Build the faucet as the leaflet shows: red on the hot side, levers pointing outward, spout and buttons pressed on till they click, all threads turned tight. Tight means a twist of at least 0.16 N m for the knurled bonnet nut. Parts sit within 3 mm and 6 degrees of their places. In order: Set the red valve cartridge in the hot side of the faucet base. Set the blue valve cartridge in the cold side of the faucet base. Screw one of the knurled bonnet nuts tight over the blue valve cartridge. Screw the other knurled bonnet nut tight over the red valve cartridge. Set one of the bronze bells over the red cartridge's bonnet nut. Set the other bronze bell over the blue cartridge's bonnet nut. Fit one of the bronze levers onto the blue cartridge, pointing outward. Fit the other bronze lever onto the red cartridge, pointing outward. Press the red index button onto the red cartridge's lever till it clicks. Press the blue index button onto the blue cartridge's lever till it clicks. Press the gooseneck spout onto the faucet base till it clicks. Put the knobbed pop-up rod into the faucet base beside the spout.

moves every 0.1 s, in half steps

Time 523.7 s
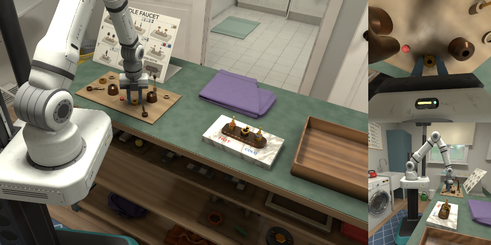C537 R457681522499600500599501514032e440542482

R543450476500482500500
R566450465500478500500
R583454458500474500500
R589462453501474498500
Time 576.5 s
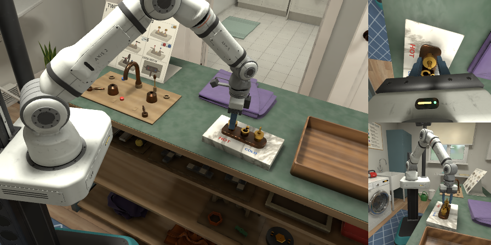C537 R551669476499600500515500599038e484553449

R501504498501436498500
R498502499501476498500
hold
R500502500500500500462
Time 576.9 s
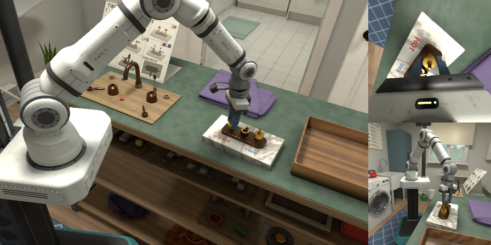C537 R551669475500600500485500599038e484553449

hold
hold
hold
R500502500500508500500
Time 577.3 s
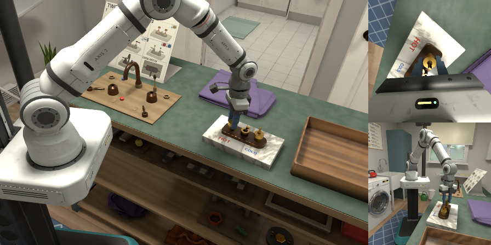C537 R551669475500600500486500599032e484553449

R500502500500548500500
R500502500500588500500
R500502500500606500500
R500502500500610500500
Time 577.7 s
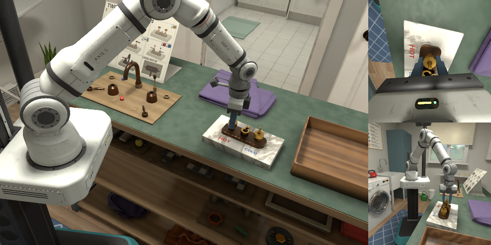C537 R551669476500600500539500592032e484553449

R500502500500610500500
R498502499500610500500
R499502497500612500500
R499502497500612500500
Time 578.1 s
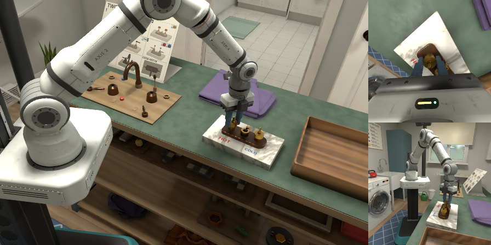C537 R551669476500600500594500533032e484553449

R499502497500610500500
R499502497500610500500
R497502497500610500500
R496502499500610500500
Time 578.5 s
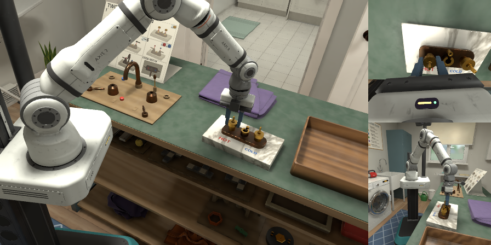C537 R551669476500600500588500453032e484553449

R496502499500612500500
R496502499502612501500
R496502499502610501500
R496502499500610500500
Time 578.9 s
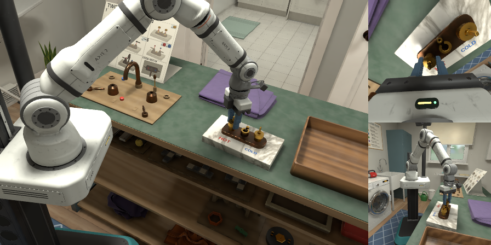C537 R551669475500600500524500403032e484553449

R494502500499610502500
R496502501502610501500
R496502501502612501500
R496502501501612503500
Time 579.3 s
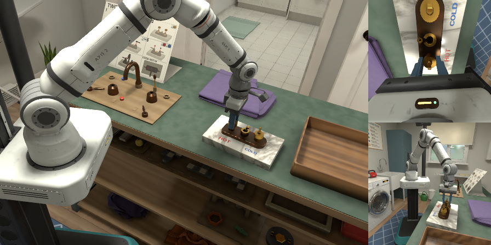C537 R551669475500600500444500417032e484553449

R495502503502610501500
R495502503502610501500
R495502503502610501500
R497502503500610500500
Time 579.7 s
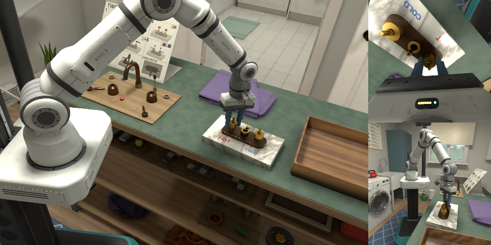C537 R551669475500600500401500485032e484553449

R497502503500610500500
R497502503500612500500
R497502503500612500500
R499502504500602500510
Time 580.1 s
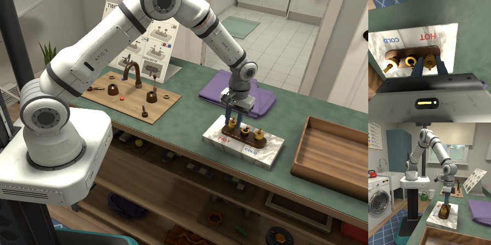C537 R551669475499600500423500564032e484553449

R499502502500564500506
hold
hold
R500502500500500500500
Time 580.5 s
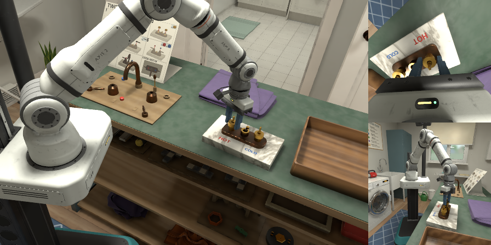C537 R551669475499600500444500583038e484553449

hold
hold
R498502499500454500500
R498502499500408500500
R500500500500390500500
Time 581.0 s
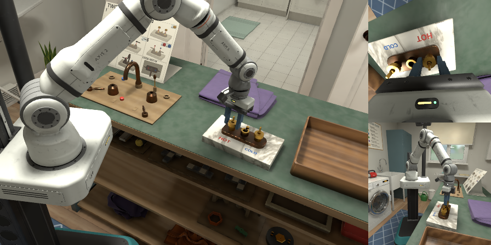C537 R551669475499600500420500560038e484553449

R500500500500390500500
R500502500502390501500
R500502500502388501500
R500502500500388500500
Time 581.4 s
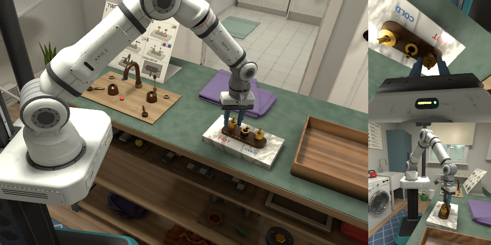C537 R551669475499600500400499491038e484553449

R500502500500390500500
R499502502500390500500
R500502500500390500500
R500502500500390500500
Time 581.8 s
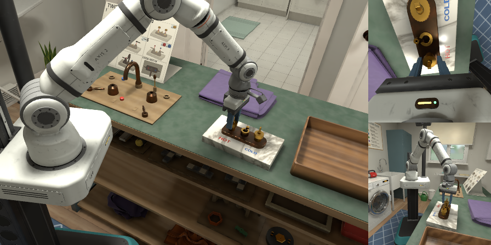C537 R551669476500600500448500414038e484553449

R500502500500390500500
R500502500500390500500
R498502499500390500500
R498502499500390500500
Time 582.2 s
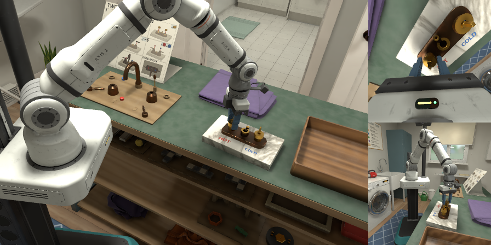C537 R551669476499600500528500404038e484553449

R500502500500390500500
R500502500500388500500
R500502500500388500500
R500502500500390500500
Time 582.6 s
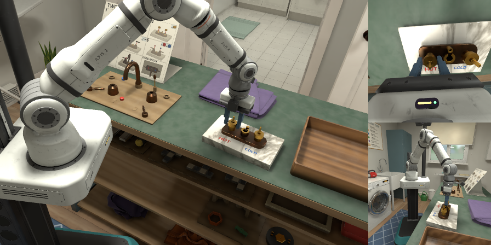C537 R551669476499600500590501457038e484553449

R500502500500390500500
R500502500500390500500
R500502500500390500500
R498502499500390500500
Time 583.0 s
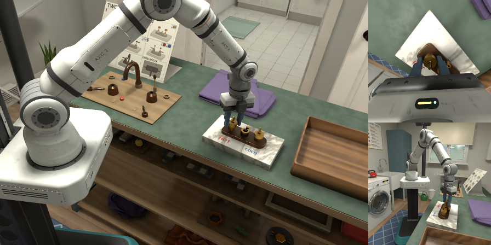C537 R551669475499600500593501537038e485553449

R498502499500390500500
R500502500501390498500
R500502500503390499500
R500502500500388500500
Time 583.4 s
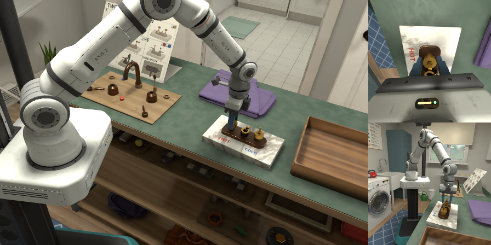C537 R551669476499600500535500594038e484553449

R500502500500396500500
R500502500500436500500
R500500500500478500500
hold
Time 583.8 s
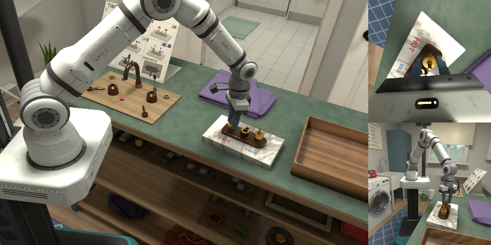C537 R551669475499600500486500599038e484553449

R500502500500500500462
hold
hold
hold
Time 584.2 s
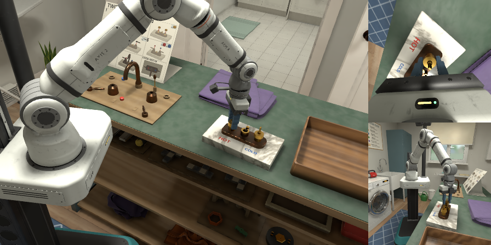C537 R551669475499600500486500599032e484553449

R500502500500508500500
R500502500500546500500
R500502500500588500500
R500502500500608500500
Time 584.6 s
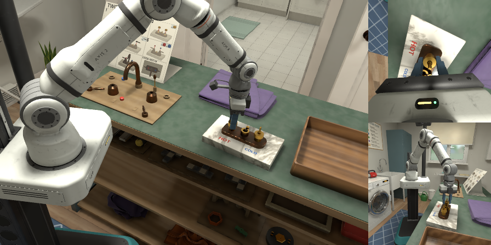C537 R551669475499600500519500598032e484553449

R500502500500610500500
R498502499500610500500
R498502499500610500500
R498502499500610500500
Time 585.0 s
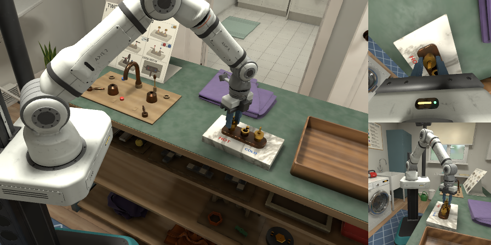C537 R551669476499600500585501552032e484553449

R498502499500612500500
R498502499500612500500
R498502499500610500500
R496502499500610500500
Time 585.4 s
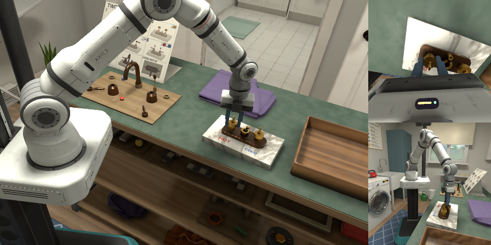C537 R551669476500600500596501471032e485553449

R496502499500610500500
R496502499500610500500
R496502499500612500500
R496502499499612502500
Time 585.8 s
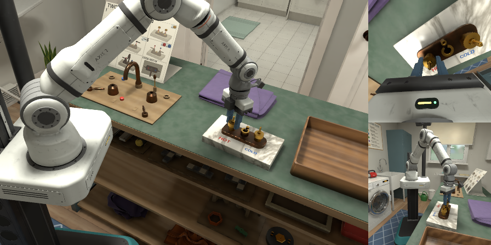C537 R551669476500600500543500410032e484553449

R496502499499610502500
R496502501500610500500
R496502501500610500500
R496502501502610501500
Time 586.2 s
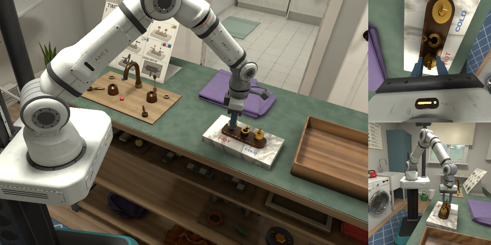C537 R551669475500600500472500404032e484553449

R496502501502610501500
R496502501500612500500
R495502503502612501500
R497502503502610501500
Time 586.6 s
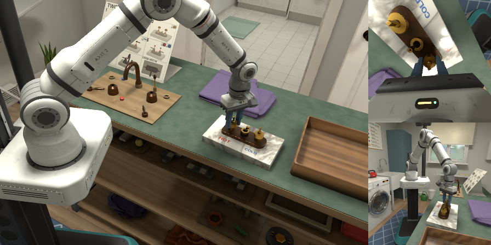C537 R551669475500600500406500466032e484553449

R497502503500610500500
R497502503500610500500
R497502503502610501500
R497502501500610500500
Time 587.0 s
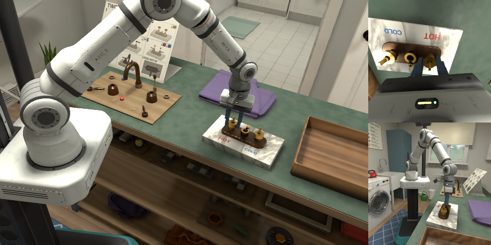C537 R551669475500600500411500546032e485553449

R497502501500604500510
R499502502500564500506
R499502502500522500500
hold
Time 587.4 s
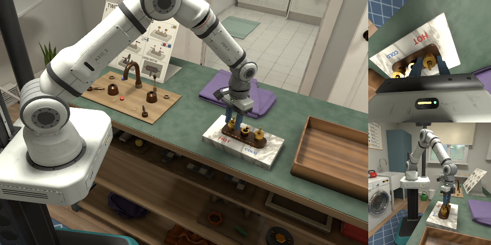C537 R551669475500600500444500583038e485553449

hold
R500502500500500500500
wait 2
R498502499500454500500
R498502499500408500500
R500502500500390500500
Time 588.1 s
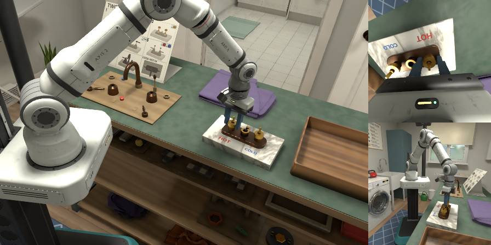C537 R551669475500600500420500560038e484553449

R500502500500390500500
R500502500500390500500
R500502500500390500500
R500502500500390500500
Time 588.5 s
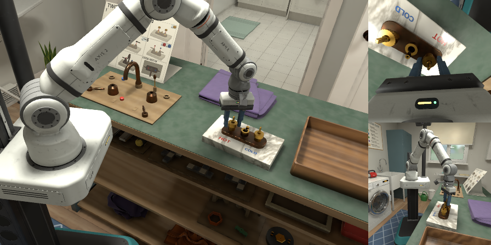C537 R551669475500600500402500481038e484553449

R500502500500390500500
R500502500500388500500
R500502500500388500500
R500502500500390500500
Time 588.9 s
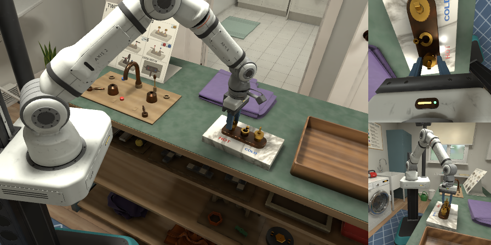C537 R551669476500600500449500414038e484553449

R500502500500390500500
R500502500500390500500
R500502500500390500500
R500502500500390500500
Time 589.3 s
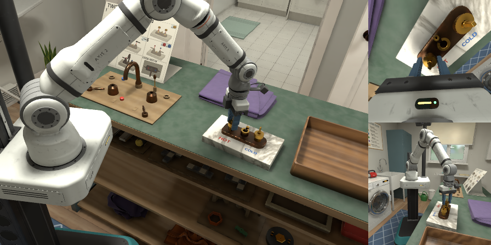C537 R551670476500600501528501404038e485553449

R500500500500390500500
R498500499500390500500
R498502499500388500500
R500502500498388499500
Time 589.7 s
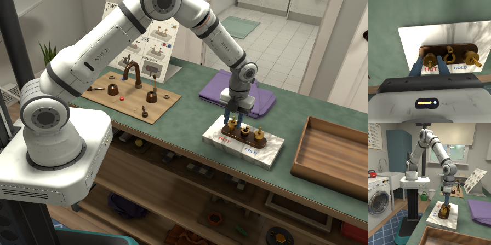C537 R551669476499600501590501457038e485553449

R500502500498390499500
R500502500500390500500
R498502499500390500500
R500502500500390500500
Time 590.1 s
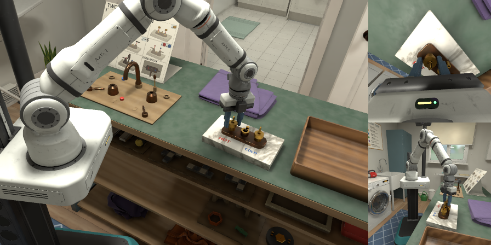C537 R551669475499600500593501537038e485553449

R500502500500390500500
R500502500500390500500
R500502500500390500500
R500502500502390501500
